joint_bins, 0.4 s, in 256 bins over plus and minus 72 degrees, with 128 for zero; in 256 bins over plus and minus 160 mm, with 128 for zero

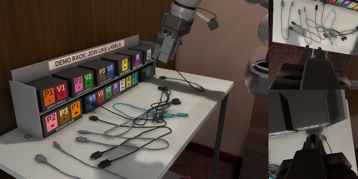R joints 4 56 -2 85 5 15 -8, 637 -224 142, 42 0 -91, -2 -100 0, 19. L joints 26 -15 29 123 17 30 -40, 344 293 295, 30 -1 -96, -1 -100 1, 30. Torso joints 841. Base. Camera 38 977 490, 48 -79 -38, -85 -52 1

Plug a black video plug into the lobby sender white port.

128 127 128 129 128 128 128 26 128 128 128 128 128 128 128 81 128 128 128 128
